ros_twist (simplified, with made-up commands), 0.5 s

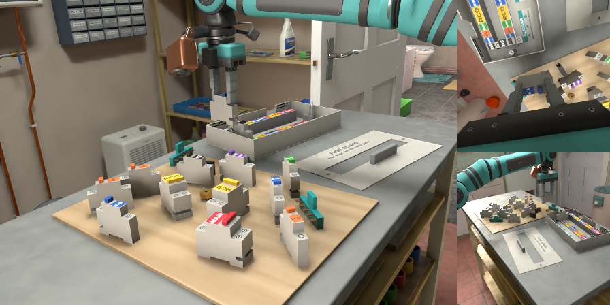R 888 163 164, 0 1 -100, -99 11 0, 42. Base. Camera 235 829 377, 65 -67 -35, -73 -68 -6

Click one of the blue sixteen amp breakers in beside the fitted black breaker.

twist: {linear: {x: 0.062, y: -0.197, z: -0.022}, angular: {x: -0.01, y: 0.00, z: -0.04}}
gripper: {position: 0.033}
cmd_vel: {linear: {x: 0.000, y: 0.000}, angular: {z: 0.000}}
